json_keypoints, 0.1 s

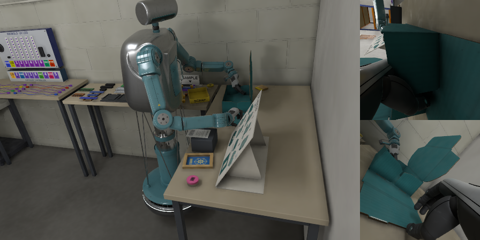R 472 -143 32, 28 47 -84, 43 72 55, 30, tips 15 24 124, 21 69 126, 4 70 125. L 526 275 17, 66 -16 -73, 18 98 -5, 0, tips 14 -36 124, 21 -49 125, 4 -53 124. Base. Camera 462 -1526 811, -19 86 -47, 98 16 -12
{"right": {"points": [438.6, -199.7, 132.3, 461.4, -161.2, 18.2, 483.1, -125.4, 45.6], "thumb": [15.2, 24.3, 124.2], "index": [20.8, 69.1, 125.6], "middle": [4.3, 69.5, 125.1]}, "left": {"points": [446.4, 294.5, 105.2, 527.6, 284.8, 16.8, 524.0, 265.2, 17.8], "thumb": [13.8, -36.0, 124.2], "index": [20.7, -48.6, 125.0], "middle": [4.2, -53.4, 123.9]}, "base": [0.0, 0.0, 0.000]}

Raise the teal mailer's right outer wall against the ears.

{"right": {"points": [438.4, -188.1, 125.4, 461.2, -149.9, 11.1, 483.1, -113.8, 38.6], "thumb": [14.6, 23.8, 124.4]}, "left": {"points": [439.8, 294.4, 86.4, 524.3, 283.5, 1.2, 520.4, 263.9, 2.3], "thumb": [16.2, -46.3, 121.2], "index": [20.3, -44.0, 123.1], "middle": [4.3, -53.5, 123.9]}}
